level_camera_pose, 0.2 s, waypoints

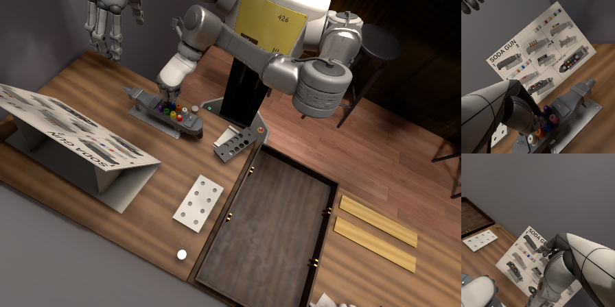R -151 392 449, 0 100 0, -35 0 -94, 104, tips 9 -10 133, 25 112 135, 7 113 135, -11 113 131. L -73 621 480, 0 100 0, 59 0 81, 0, tips 17 -44 134, 19 -56 135, 7 -47 75, -11 -44 66. Base. Camera 766, 17 89 42, 98 -19 0
R462598362500600500465500406104t500500500i500500500m500500500r500500500 L482655370500600500559500581000t500500500i500500500m500500500r500500500 B500500500

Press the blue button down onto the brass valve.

L484661369500600500559500581000t501496500i500504499m500500499r500500499 B499500500
